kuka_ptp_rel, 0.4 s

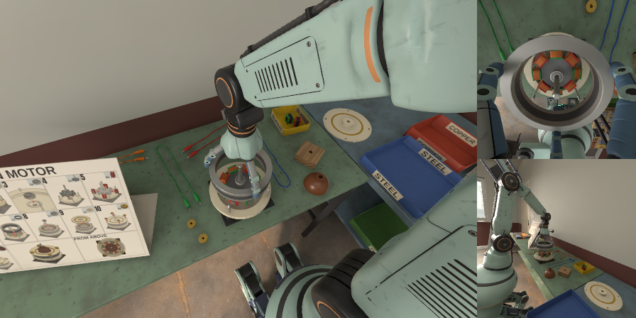R joints -9 -8 125 -2 52 130, 311 49 165, 0 1 -100, -51 -86 -1, 142, tips 0 -89 142, 78 44 142, -77 44 142. Torso joints 163. Base. Head -25 55. Camera 46 180 623, 52 -24 -82, -42 -91 0

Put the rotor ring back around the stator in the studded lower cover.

PTP_REL {A1 0.28, A2 2.04, A3 1.74, A4 0.27, A5 -3.89, A6 -0.38}
